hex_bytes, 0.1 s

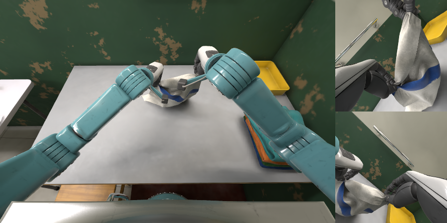R 105 328 372, 0 93 36, 4 -36 93, 0, tips 15 43 123, 26 53 125, 4 55 124. L -41 426 425, 0 94 33, -30 31 -90, 0, tips 14 -41 123, 17 -55 125, 4 -53 124. Base. Head 0 56. Camera 594, 0 83 56, 100 0 0

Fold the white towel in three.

7EF78C82682E7F480CFFF8008008008008008008008008008248508267DC803811FFF800800800800800800800800800800800800800800
